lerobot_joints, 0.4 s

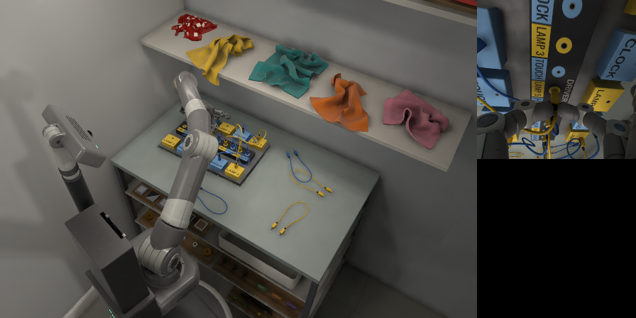R joints -15 49 54 67 -95 114 5, 603 360 71, 20 -32 -93, 93 37 7, 5, tips 0 -16 158, 30 112 167, 0 11 161, -30 110 169. Torso joints 533. Base. Camera -233 -691 1381, 46 48 -74, 73 -69 0
{"j1.pos": -14.5, "j2.pos": 49.1, "j3.pos": 54.1, "j4.pos": 66.6, "j5.pos": -94.7, "j6.pos": 114.4, "j7.pos": 5.4, "grip.pos": 3, "thumb_x.pos": 0.0, "thumb_y.pos": -16.4, "thumb_z.pos": 158.4, "index_x.pos": 30.3, "index_y.pos": 112.0, "index_z.pos": 167.0, "middle_x.pos": 0.0, "middle_y.pos": 11.4, "middle_z.pos": 160.7, "ring_x.pos": -30.3, "ring_y.pos": 109.9, "ring_z.pos": 168.5, "t1.pos": 532.7, "forward.pos": 0.0, "left.pos": 0.0, "turn_left.pos": 0.0}

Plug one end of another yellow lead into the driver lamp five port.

{"j1.pos": -14.0, "j2.pos": 50.0, "j3.pos": 54.1, "j4.pos": 67.8, "j5.pos": -94.6, "j6.pos": 112.7, "j7.pos": 7.1, "grip.pos": 0, "thumb_x.pos": 0.0, "thumb_y.pos": 3.7, "thumb_z.pos": 145.4, "index_x.pos": 30.3, "index_y.pos": 99.8, "index_z.pos": 174.2, "middle_x.pos": 0.0, "middle_y.pos": -18.5, "middle_z.pos": 138.7, "ring_x.pos": -30.3, "ring_y.pos": 100.1, "ring_z.pos": 174.1, "t1.pos": 532.3, "forward.pos": 0.1, "left.pos": 0.0, "turn_left.pos": 0.0}
